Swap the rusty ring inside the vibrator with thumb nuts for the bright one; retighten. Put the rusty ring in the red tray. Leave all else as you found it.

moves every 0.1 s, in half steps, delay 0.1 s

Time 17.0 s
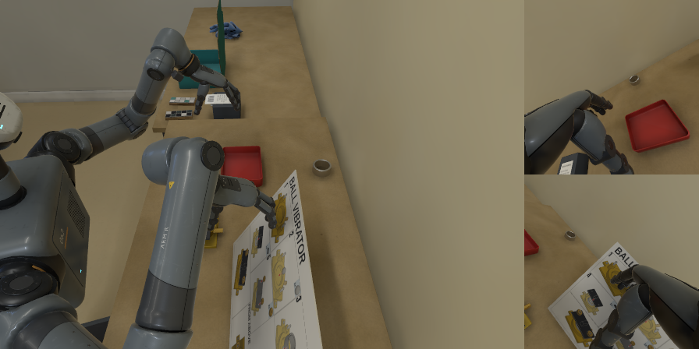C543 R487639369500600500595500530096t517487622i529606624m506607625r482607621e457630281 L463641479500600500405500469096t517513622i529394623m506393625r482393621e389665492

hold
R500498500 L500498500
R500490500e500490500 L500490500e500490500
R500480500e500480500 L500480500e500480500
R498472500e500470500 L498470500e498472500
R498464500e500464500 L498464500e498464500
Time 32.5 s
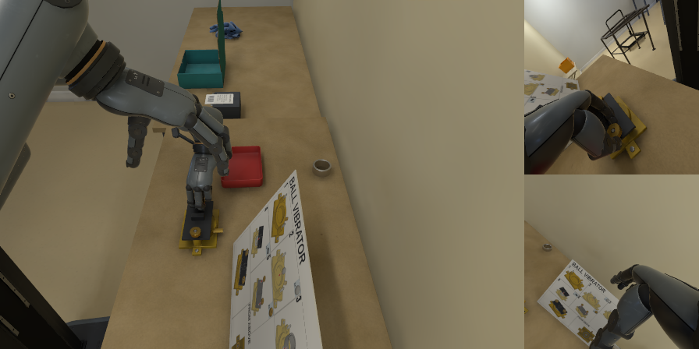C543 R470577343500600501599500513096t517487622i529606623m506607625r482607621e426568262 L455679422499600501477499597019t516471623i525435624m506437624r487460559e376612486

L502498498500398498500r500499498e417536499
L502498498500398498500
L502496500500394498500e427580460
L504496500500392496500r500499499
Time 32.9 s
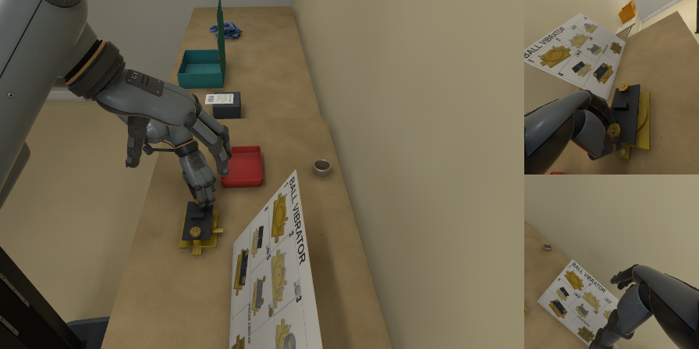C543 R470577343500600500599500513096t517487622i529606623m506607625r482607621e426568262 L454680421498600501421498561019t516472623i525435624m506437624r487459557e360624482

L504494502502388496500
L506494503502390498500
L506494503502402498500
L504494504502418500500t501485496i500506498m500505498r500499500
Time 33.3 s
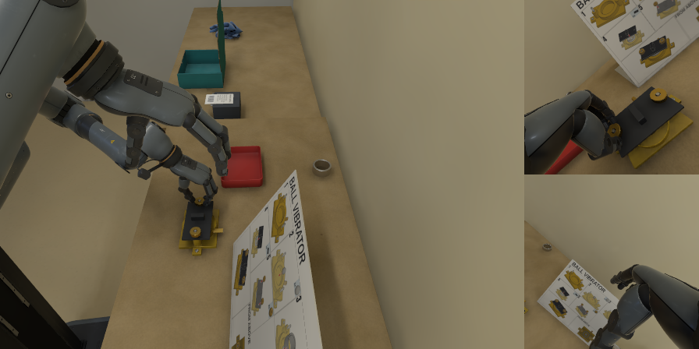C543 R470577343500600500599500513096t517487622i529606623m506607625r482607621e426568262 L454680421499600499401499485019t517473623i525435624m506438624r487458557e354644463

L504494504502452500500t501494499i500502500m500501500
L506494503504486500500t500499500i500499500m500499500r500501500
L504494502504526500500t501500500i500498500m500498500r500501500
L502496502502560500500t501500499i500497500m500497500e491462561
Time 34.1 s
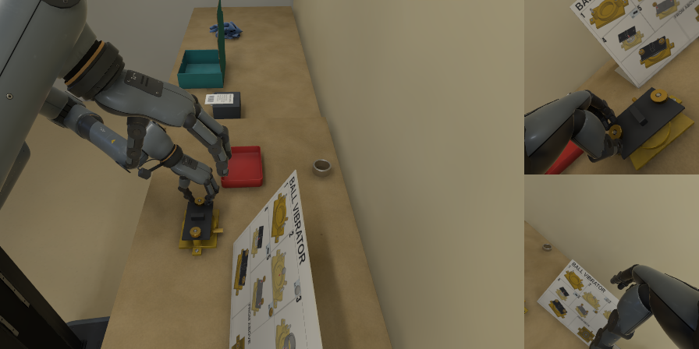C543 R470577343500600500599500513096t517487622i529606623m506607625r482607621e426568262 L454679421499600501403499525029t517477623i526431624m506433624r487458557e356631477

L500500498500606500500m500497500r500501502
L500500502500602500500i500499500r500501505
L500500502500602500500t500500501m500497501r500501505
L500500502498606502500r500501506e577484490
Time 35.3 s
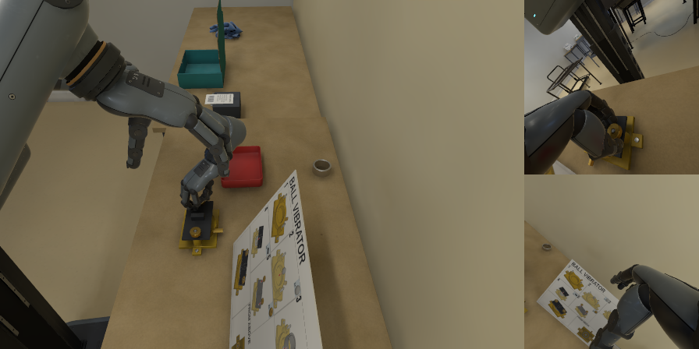C543 R471577343500600500599500513096t517487622i529606623m506607625r482607621e425568262 L455679421500600500585500552024t517473624i525432625m506434625r487460567e402615471

Lt500496499i500503499m500502499
Lt501489497i500505498m500504498r500500497
Lt502482494i499507497m500506496
L500500500500482500500r500500497
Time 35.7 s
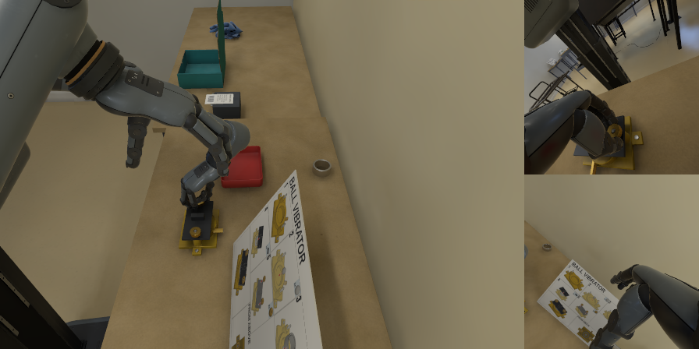C543 R471577343500600500599500513096t517487622i529606623m506607625r482607621e425568262 L455679421500600501587500549020t517471623i525434624m506436624r487460565e403614470

L500498500500454500500t502482495i499509498m500508497r500500497
L498498498500426498500r500500497
L498498498500404498500r500500497e431498550
L498498498500394500500r500500497
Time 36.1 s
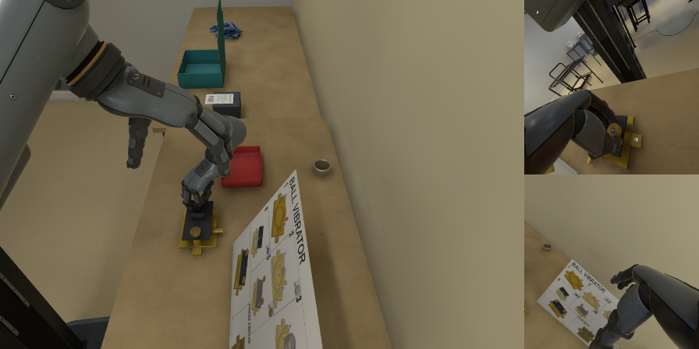C543 R471577343500600501599500513096t517487622i529606623m506607625r482607621e426568262 L455679421500600501559499581019t517471623i525434625m506436624r487460562e393615477

L500498498498390500500
L500498498498390498500r500499497
L500500500500390498500
L500498500500392498500e415514513
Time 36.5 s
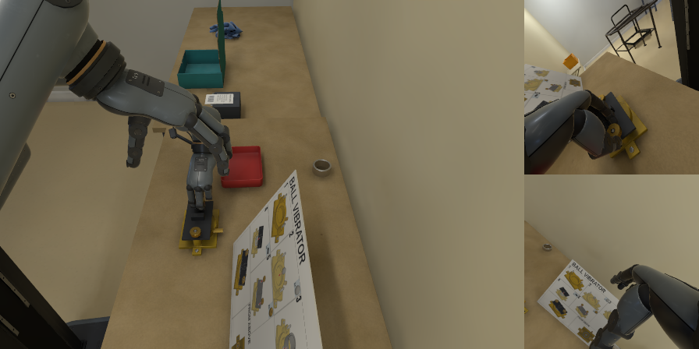C543 R471577343500600500599500513096t517487622i529606623m506607625r482607621e426568262 L455679422499600501480499598019t517471623i525435625m506437624r487459558e374613486

L502498500500396498500m500507498r500499499e417544493
L504498498500398498500
L504496500500394498500
L504494502500388498500
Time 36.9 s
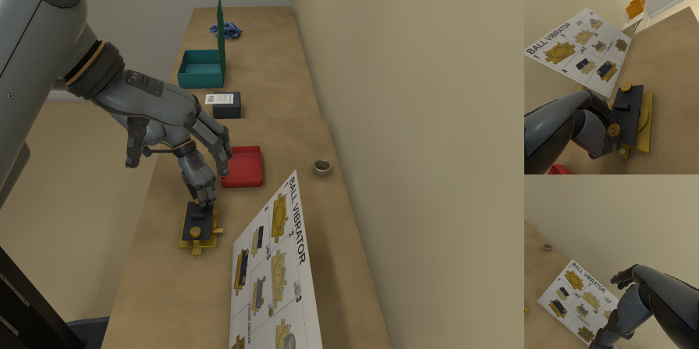C543 R470577343500600500599500513096t517487622i529606623m506607625r482607621e426568262 L454679421499600500411499546019t517472624i525435625m506437624r487458557e358626481

L506494503502388498500
L506494503504394498500
L504494504504408498500
L504494504502432500500t501488497i500504499m500503499r500499500
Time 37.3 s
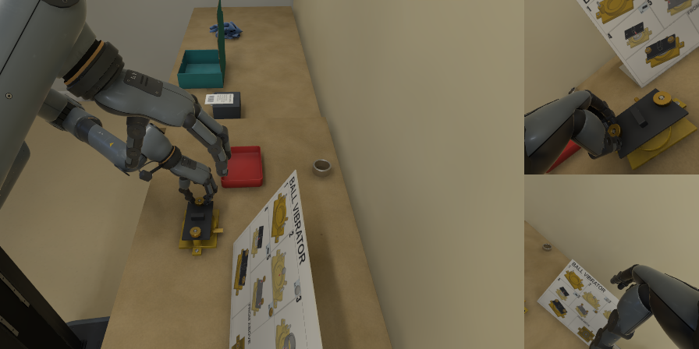C543 R470577343500600500599500513096t517487622i529606623m506607625r482607621e426568262 L454680421500600499402499479020t517472624i525435625m506437624r487458557e354645461

L504494504502466500500t500498500i500501500m500501500r500499500
L504494504504502500500t500501500i500499500m500499500r500501500
L504496504504538500500i500498500m500498500r500501500
L502498502502570500500t501500499i500497500m500497500
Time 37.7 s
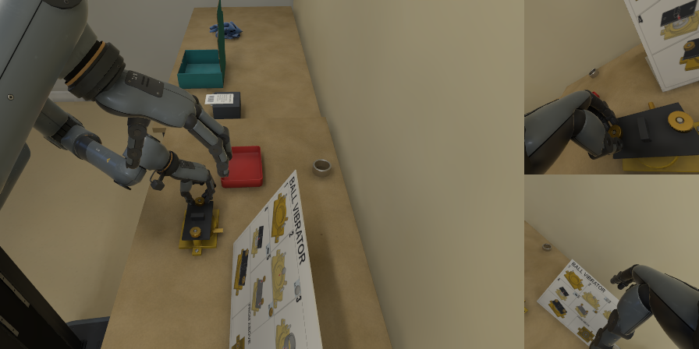C543 R471577343500600501599500513096t517487622i529606623m506607625r482607621e426568262 L455679421500600500407500464023t516476625i525435625m506437624r487458557e355645460

L500500502502594500500t500500499i500496500m500496500
L500502500502608500500t500503499i501494500m500493500r500501503
L500502498500614502500i500496500r500501505
L500502498500612502500t500502500r500502506
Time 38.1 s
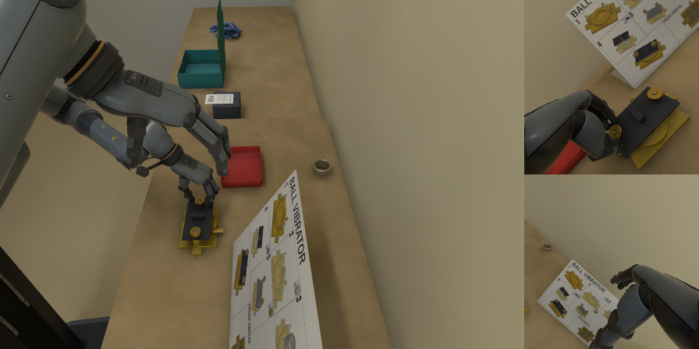C543 R470577343500600500599500513096t517487622i529606623m506607625r482607621e426568262 L454679421500600501406500534031t517478624i526430625m506431624r487459558e358628479

L500502500500606500500r500501506
L500502502500602500500t500499500r500500505
L500500504498604500500e577468502
L500498502498606500500
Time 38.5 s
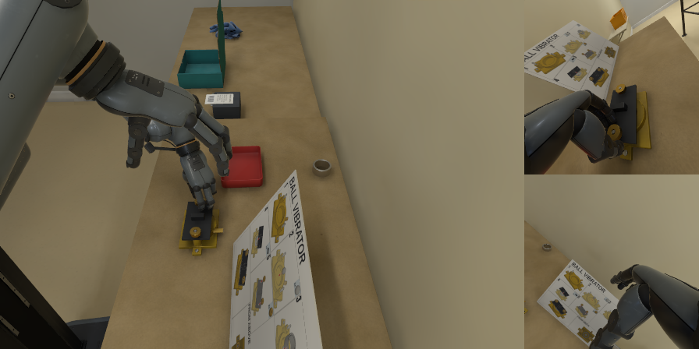C543 R471577343500600500599500513096t517487622i529606623m506607625r482607621e426568262 L455679421500600501466499594033t517479624i526429625m506429624r487460566e373613486

L500498498498610500500
L500498500500612502500
L500498500500614502500
L500500498500610502500t500497500i500503500m500502500
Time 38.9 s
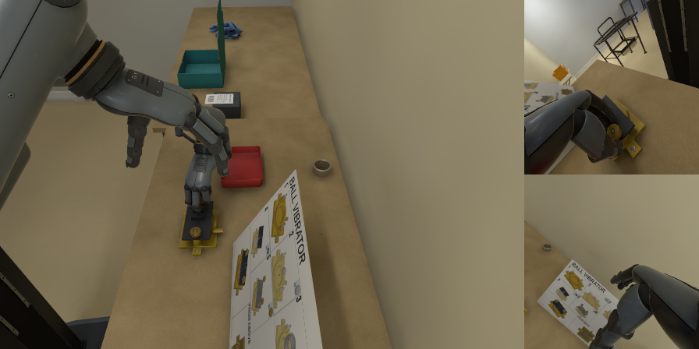C543 R471577343500600500599500513096t517487622i529606623m506607625r482607621e426568262 L455679421501600501537499593033t517478623i526429625m506429624r487460566e391615478

L500500500500596502500t500495500i500505500m500505500
L500498500500578502500
L500498500502546500500t500496500i500505500m500505500
L500498502502518500500t500496500i500504500m500504500
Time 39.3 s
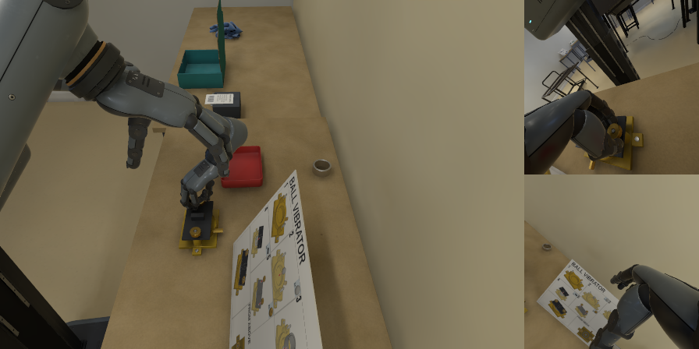C543 R471577343500600500599500513096t517487622i529606623m506607625r482607621e426568262 L455679421500600500586500551024t517474624i525433625m506434624r487460566e402615470

Lt500497499i500502499m500501499
Lt501492498i500505499m500502499r500500498
Lt501486496i499507498m500505498r500500497
L500500500i499508498m500506498
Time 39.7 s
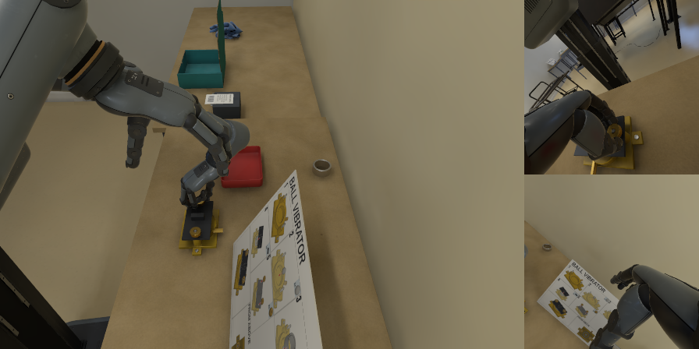C543 R471577343500600500599500513096t517487622i529606623m506607625r482607621e426568262 L455679421500600500587500549021t517472623i525434625m506435624r487460565e403615470

L500500500500482500500t502486496i499510497m500507497r500500497
L500500500500452500500t502489497i499508498m500506498r500500497
L500500500500426500500m500505499
L498500500500404500500r500500497e433498548
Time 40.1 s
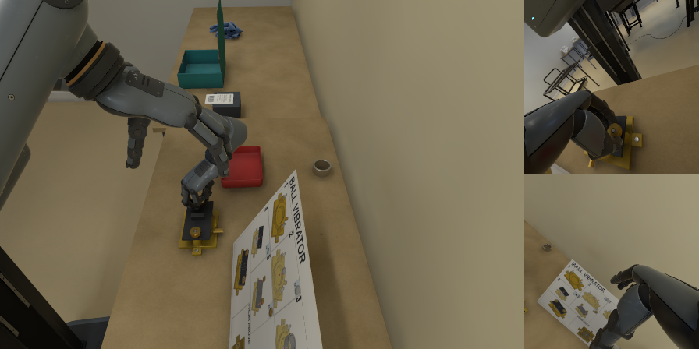C543 R471577343500600501599500513096t517487622i529606623m506607625r482607621e426568262 L455679421500600501567500575020t517472623i525434625m506436624r487460561e397616474

L498500500500394500500t501487497i499508498
L500500500500392498500t502485496i499509498m500506498r500499497
L500500500500390498500t502483495i499510497m500507497
L500500500500390498500r500499498
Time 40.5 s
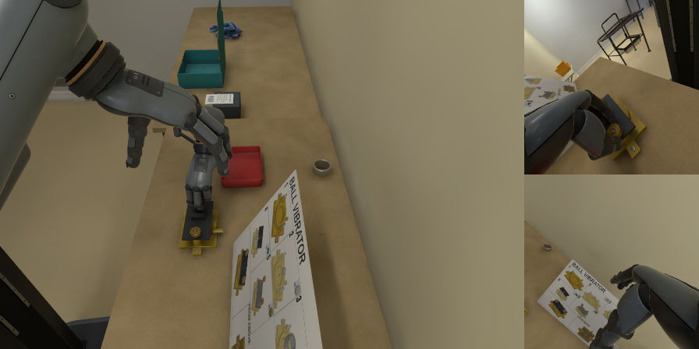C543 R470577343500600501599500513096t517487622i529606623m506607625r482607621e426568262 L455679421500600501490499600020t517472623i525435625m506437624r487459558e379614484

L500500500500392498500r500499499e413516513
L502498500498396498500r500499499e417544493
L502496500498398498500
L504496500500396498500e434586449
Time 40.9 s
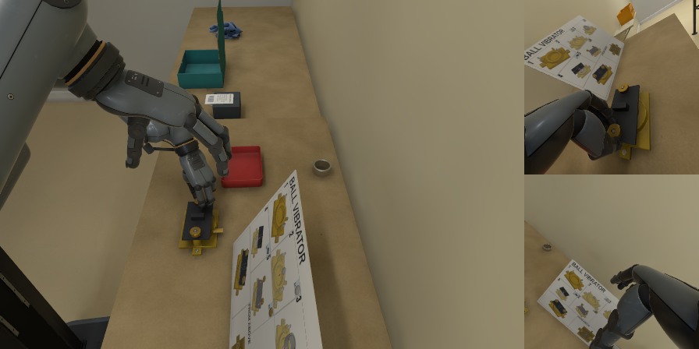C543 R470577343500600500599500513096t517487622i529606623m506607625r482607621e426568262 L454679421499600500422499563020t517472623i525435625m506437624r487458557e362621484

L504496502502394498500
L504494504502390498500
L504494504502394498500
L504496502502408498500t503482495m500503499
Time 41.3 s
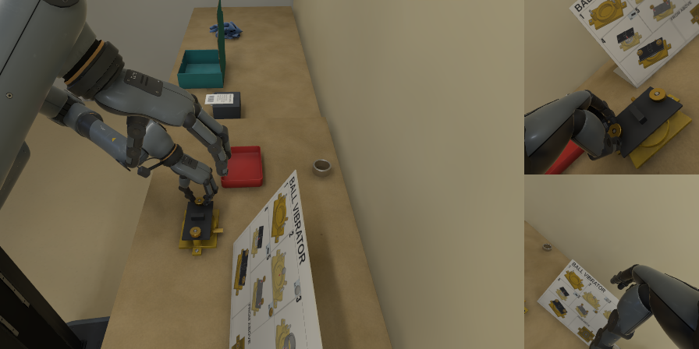C543 R470577343500600500599500513096t517487622i529606623m506607625r482607621e426568262 L454679421500600499402499480019t516473623i525435624m506439623r486458557e353642466

L504496502504430500500t502488497i500506498m500502499
L504494502504462500500t501497499i500501500m500501500
L504494502502498500500t501500500i500499500m500499500
L504496502502536500500t501500500i500497500m500498500
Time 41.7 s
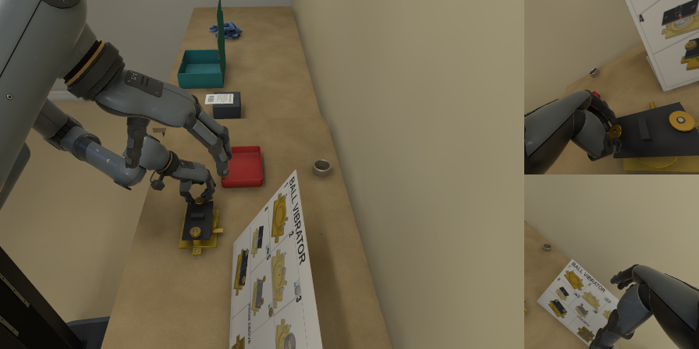C543 R471577343500600500599500513096t517487622i529606623m506607625r482607621e426568262 L454679421500600500408500460022t516475624i525436624m506439623r486458557e355648457

L502498500502568500500t501500500i500497500m500497500e491456567
L502500500502592500500t500500499i500496500m500496500
L500500500502606500500t500502499i500495500m500493500r500501502
L500502498500612500500t500502499m500494501r500501505
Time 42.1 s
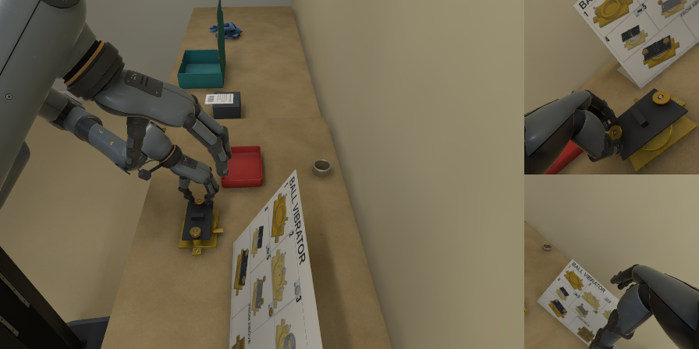C543 R470577343500600501599500513096t517487622i529606623m506607625r482607621e426568262 L454679421500600501402500522028t517477623i526431624m506434623r487458557e355634474

L500502496500612502500t500502500m500495501r500502506
L500502500500608502500m500497501r500501506
L500500502498604500500t500500501r500501505e573432528
L500500502498604500500
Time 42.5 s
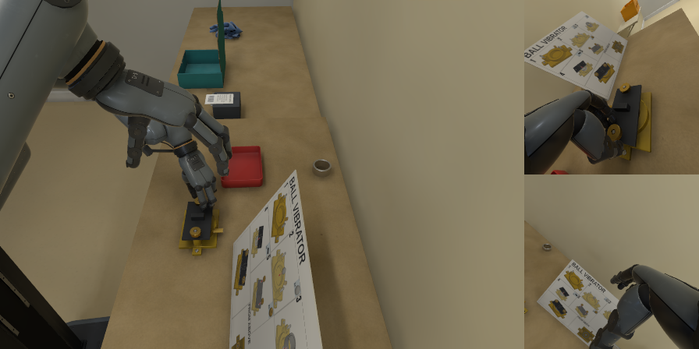C543 R471577343500600500599500513096t517487622i529606623m506607625r482607621e426568262 L455679421500600501448499585034t517479623i526429624m506429624r487460564e369615486

L498498500498606500500r500500502
L500498498498608500500
L500498498498612502500
L500500498500614502500
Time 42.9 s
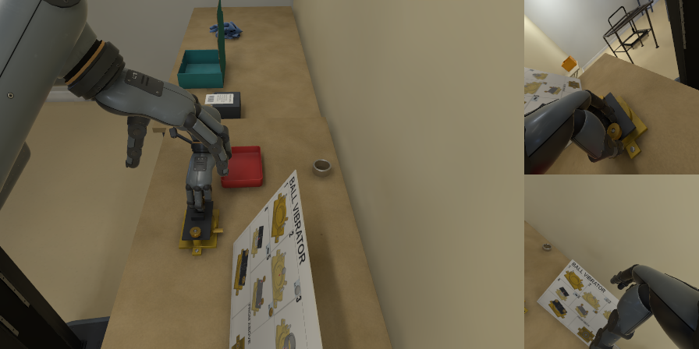C543 R470577343500600500599500513096t517487622i529606623m506607625r482607621e426568262 L455679421500600500535500594033t517478624i526429624m506429624r487460566e386615481

L502498500500612500500t500497500i500501501m500501501
L500498500500600502500t500494500i500504501m500504501
L500498500502582502500i500504500m500505500
L500498500502548500500t500495500i499507500m500506500
